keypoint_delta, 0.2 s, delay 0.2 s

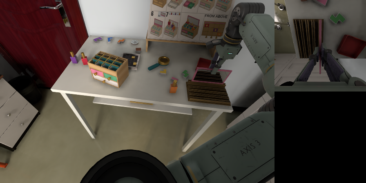R 366 428 487, 0 100 0, 14 0 99, 5. Base. Camera 542, 0 77 64, 100 0 0

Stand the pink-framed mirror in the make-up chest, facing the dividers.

R499481500501500505499500495 B500500500
